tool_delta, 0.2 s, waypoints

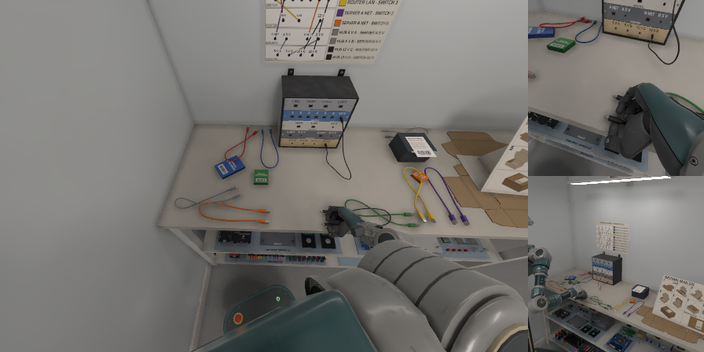R 220 638 240, -51 86 3, 6 0 100, 10, tips 18 29 106, 18 64 107, 6 44 74, -10 40 66, -22 39 60. Base. Camera 633, 0 82 58, 100 0 0

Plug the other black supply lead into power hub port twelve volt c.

R498499503501500500495t499504501i500496501m499500500r500500500l500500500 B500501500
